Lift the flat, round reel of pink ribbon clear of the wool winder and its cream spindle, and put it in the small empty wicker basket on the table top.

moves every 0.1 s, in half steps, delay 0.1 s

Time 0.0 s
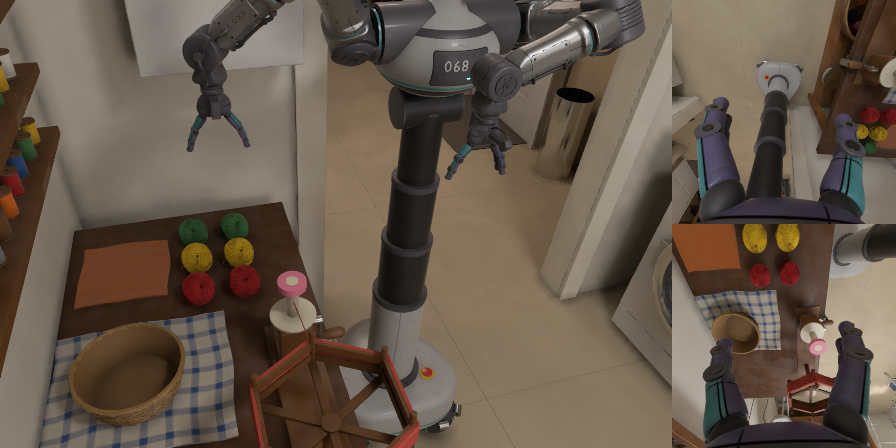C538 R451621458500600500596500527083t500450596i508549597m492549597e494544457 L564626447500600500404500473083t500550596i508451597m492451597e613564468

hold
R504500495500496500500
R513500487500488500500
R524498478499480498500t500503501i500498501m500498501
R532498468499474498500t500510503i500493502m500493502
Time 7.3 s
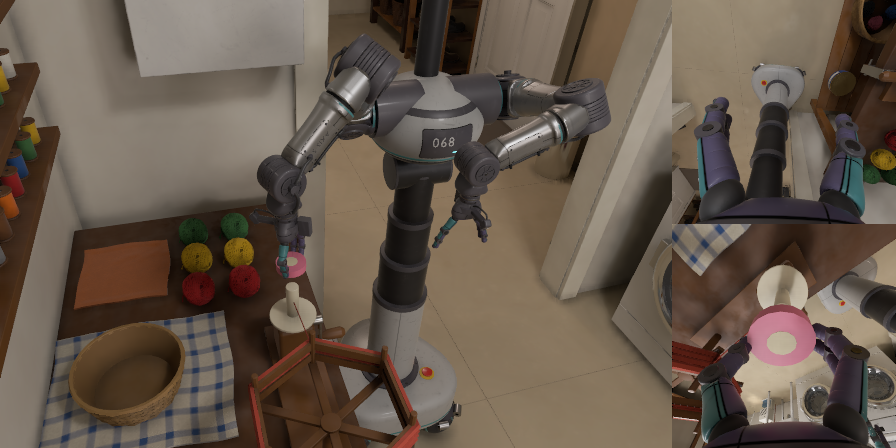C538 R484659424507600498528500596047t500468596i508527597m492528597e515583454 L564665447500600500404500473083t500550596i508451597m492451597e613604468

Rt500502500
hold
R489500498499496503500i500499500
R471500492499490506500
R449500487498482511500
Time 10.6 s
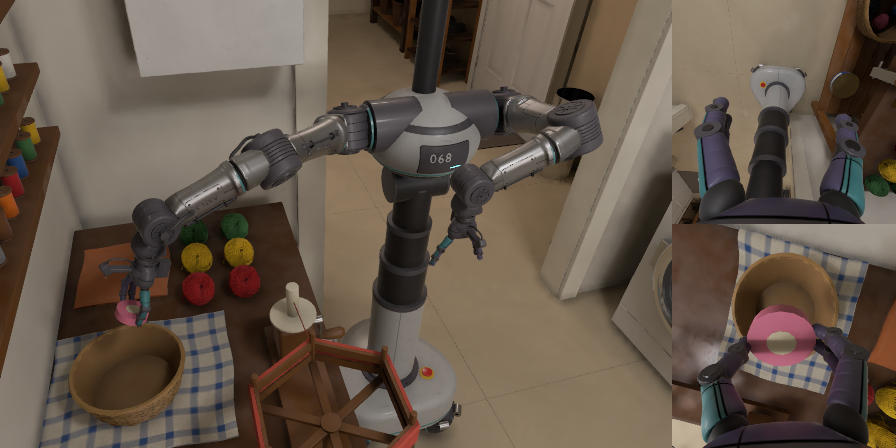C538 R418674406467591477443500582048t500468596i508527597m492528597e475625449 L564678447500600500404500473083t500550596i508451597m492451597e612616468

R501538502e500540500 L501538502e501540502
R500540500e500544500 L501542502e501544502
R500542500e500546500 L500544500e500546500
R498544501e500546500 L500544500e500546500
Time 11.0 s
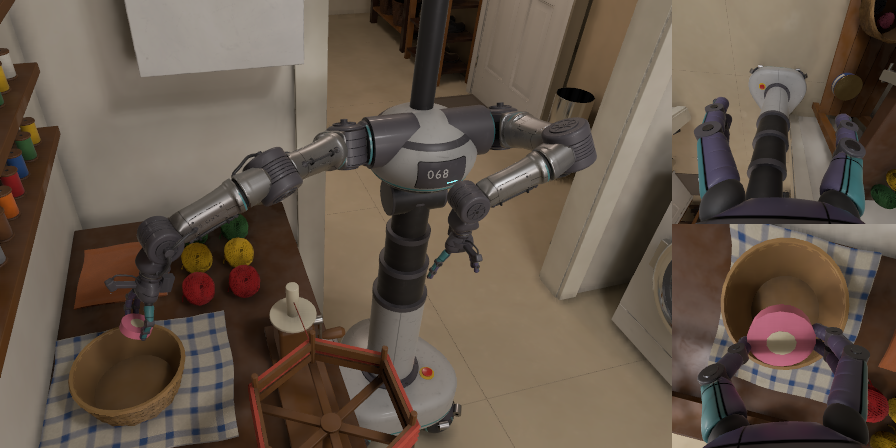C538 R418683406467591477443500582048t500468596i508527597m492528597e475634449 L564688447500600500404500473083t500550596i508451597m492451597e612626468

R500544500e500544500 L500542500e500542500
R501540502e500540500 L500540500e500540500
R501534502e500538500 L500534500e501538502
R500524500e501532502 L501524502e502532503
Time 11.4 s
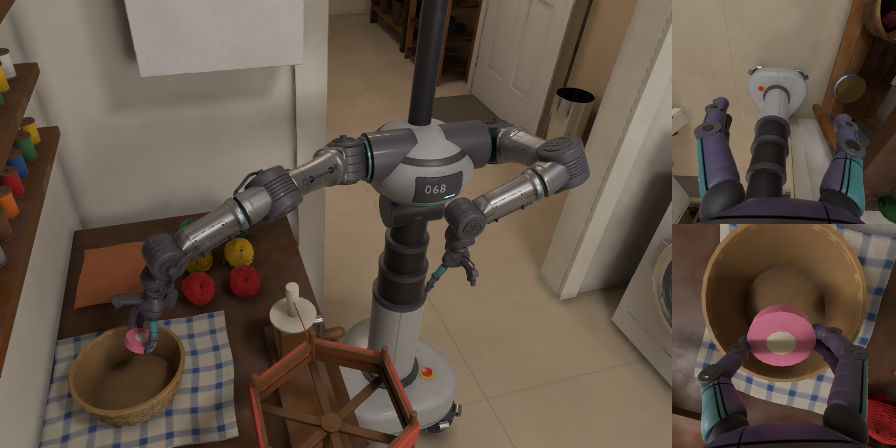C538 R418692406467591477443500582048t500468596i508527597m492528597e475644449 L564696447500600500404500473083t500550596i508451597m492451597e612635468

R500510500
hold
hold
hold
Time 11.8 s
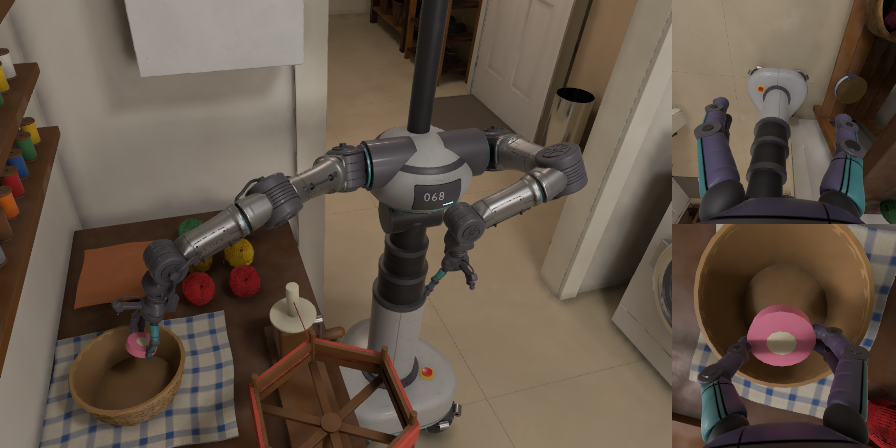C538 R418693406467591477443500582048t500468596i508527597m492528597e475645450 L564698447500600500404500473083t500550596i508451597m492451597e613637468

L500502500
R500502500
R500518500500496500500
R498536501500492500500
R498552501500490500500
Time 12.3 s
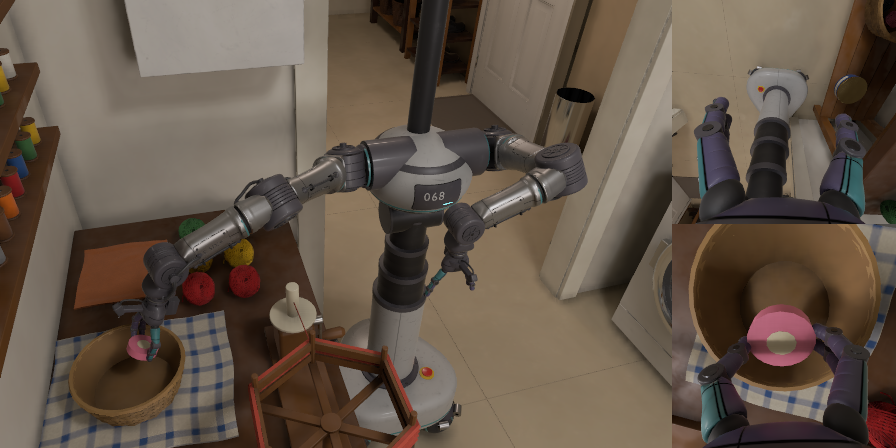C538 R417697406467591476441500581048t500468596i508527597m492528597e475647450 L564698447500600500404500473083t500550596i508451597m492451597e613637468

R498562501500488500500
R498560501500490500500
R498550501500494500500
R500538500500496500500
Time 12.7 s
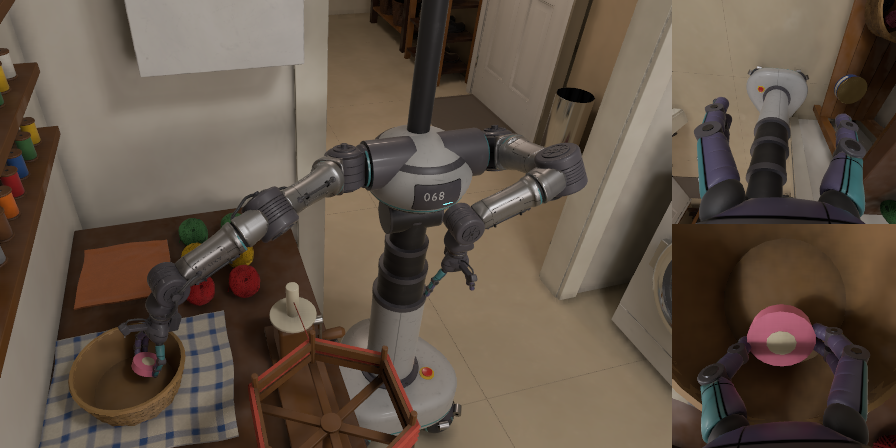C538 R417710406469591474436500577048t500468596i508527597m492528597e472656450 L564698447500600500404500473083t500550596i508451597m492451597e613637468

R500526500
R501514502
hold
R500500500
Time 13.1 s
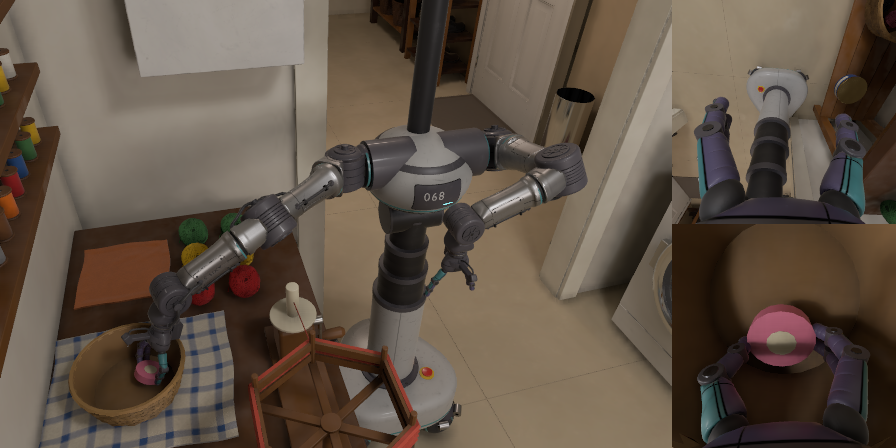C538 R417714406469591474435500576048t500468596i508527597m492528597e472658450 L564698447500600500404500473083t500550596i508451597m492451597e613637468

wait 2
Rt500501500m500498500
Ri500499500m500499500
Rt500499500i500501500m500501500
hold
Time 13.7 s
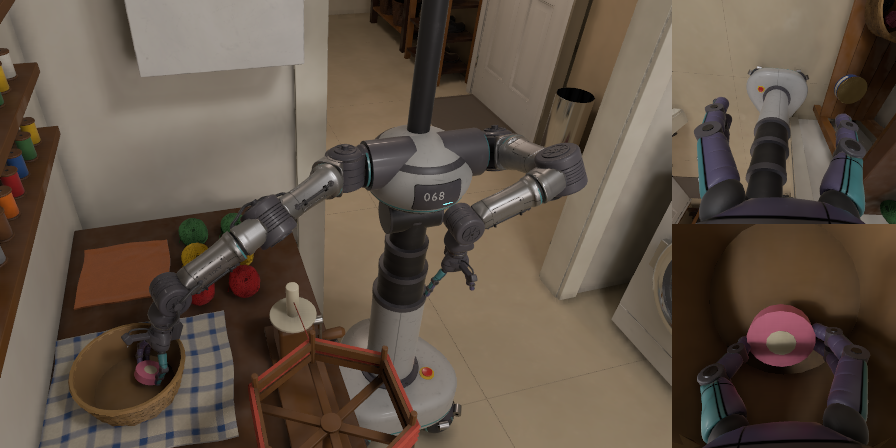C538 R417714406469591474435500576049t500468596i508527597m492528597e472659451 L564698447500600500404500473083t500550596i508451597m492451597e613637468

Rt500499500i500502500m500501500
Rt500499500m500502500
Rt500497500i500504500m500504500
Rt500498500i500505500m500504500
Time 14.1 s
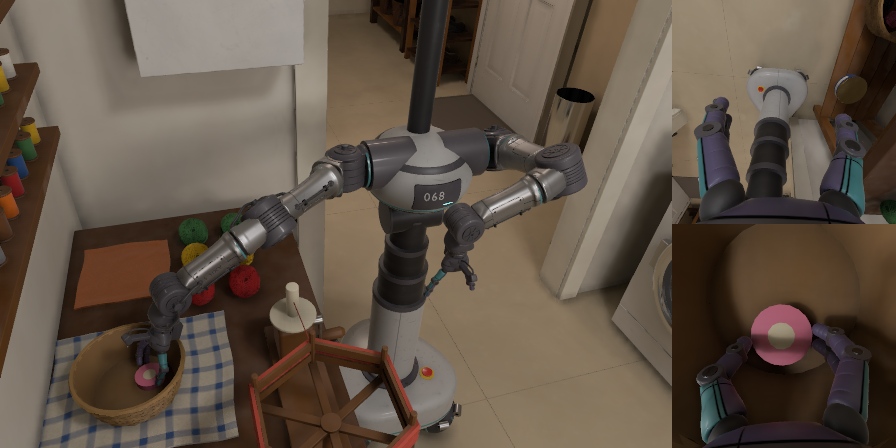C538 R417714406469591474435500576052t500466596i508529597m492530597e472659451 L564698447500600500404500473083t500550596i508451597m492451597e613637468

Rt500499500
Rt500501500
R500498500m500501500
R500484500t500497500i500504500m500504500
R501466502t500493500i500508500m500508500
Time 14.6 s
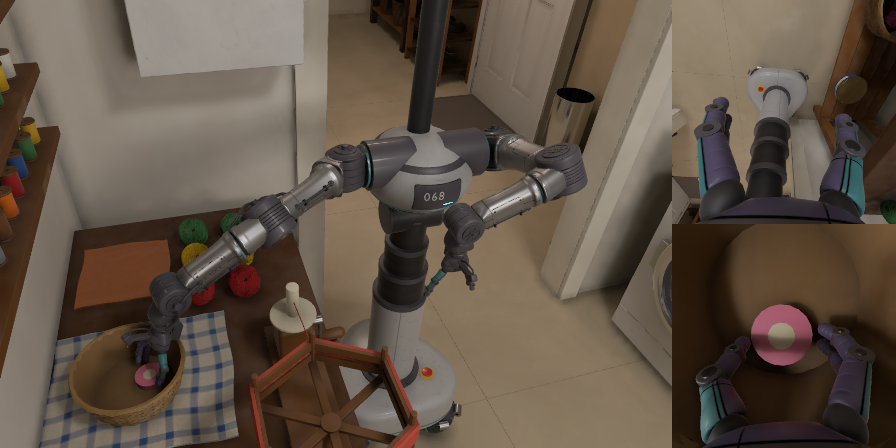C538 R417713406469591474435500576056t500466596i508533597m492533597e472658450 L564698447500600500404500473083t500550596i508451597m492451597e613637468

R501440502t500490500i500510500m500510500
R504416502t500489500i500511500m500511500
R510406508t500490500i500510500m500510500
R514408515
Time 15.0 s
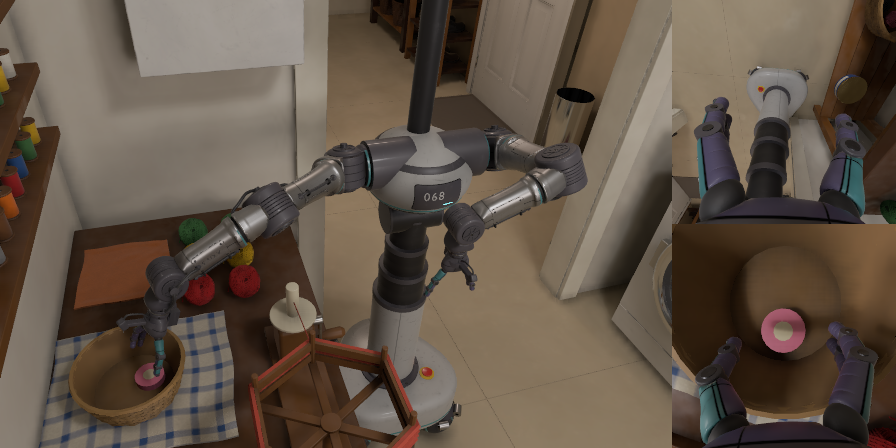C538 R418699406469591474435500576079t500454596i508545597m492545597e475645450 L564698447500600500404500473083t500550596i508451597m492451597e613637468

R515428516
R513452513
R507476507
R502492503
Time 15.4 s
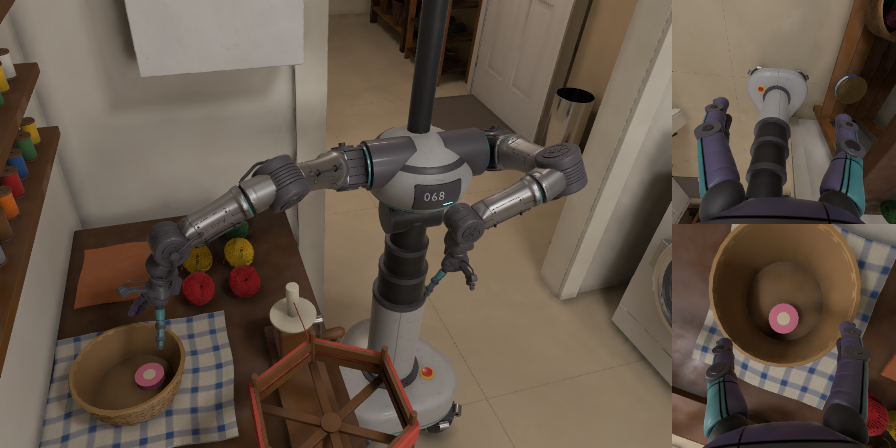C538 R421685409469591473435500576083t500450596i508550597m492550597e479635451 L564698447500600500404500473083t500550596i508451597m492451597e613637468

hold
hold
hold
hold
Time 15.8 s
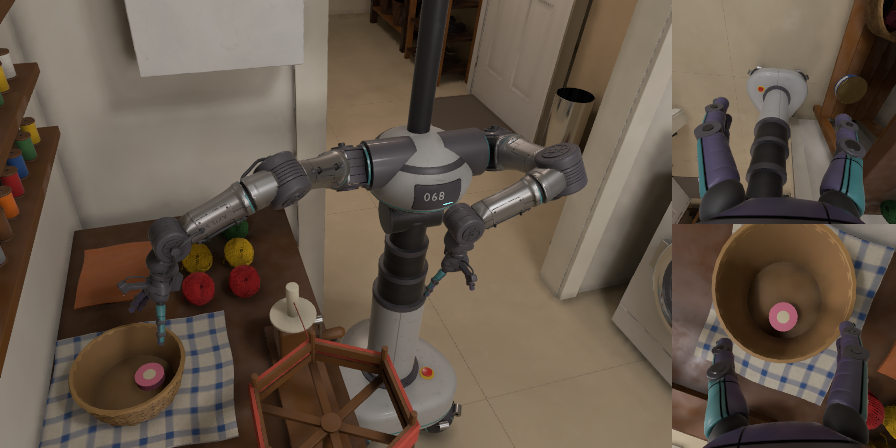C538 R421685409469591474435500576083t500450596i508550597m492550597e479635451 L564698447500600500404500473083t500550596i508451597m492451597e613637468

hold
hold
hold
hold
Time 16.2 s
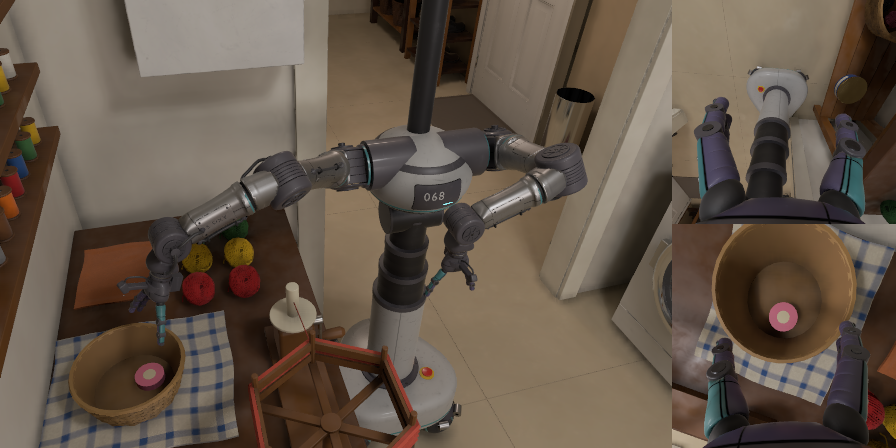C538 R421685409469591474435500576083t500450596i508550597m492550597e479635451 L564698447500600500404500473083t500550596i508451597m492451597e613637468

done
